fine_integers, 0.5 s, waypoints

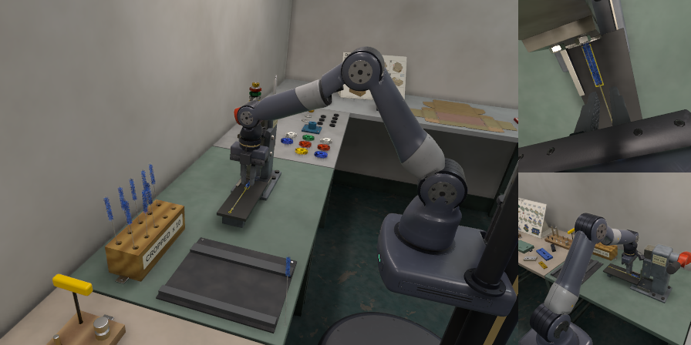R 602 -60 81, 0 -1 -100, -100 3 0, 18. Base. Camera 330 963 660, 20 -87 -46, -96 -26 6
60168,-6036,8054,21803,-22562,121,1770,0,0,0

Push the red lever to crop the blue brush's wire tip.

48712,-8489,19535,21793,-22559,106,1770,1,15,6
